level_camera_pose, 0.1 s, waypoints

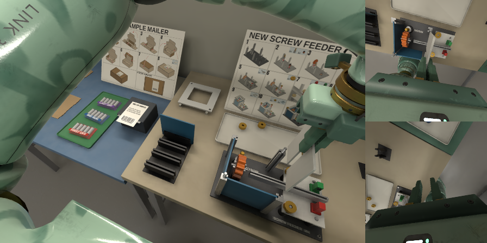R 546 322 31, 0 100 0, 26 0 -96, 22. L 243 292 184, 0 100 0, 92 0 -39, 4. Base. Camera 1383, 0 76 65, 100 0 0
R636581258500600500526500404022 L561573296500600500592500461004 B500500500

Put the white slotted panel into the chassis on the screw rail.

R636581258501600500526500404022 L561579296500600500592500461000 B501500500
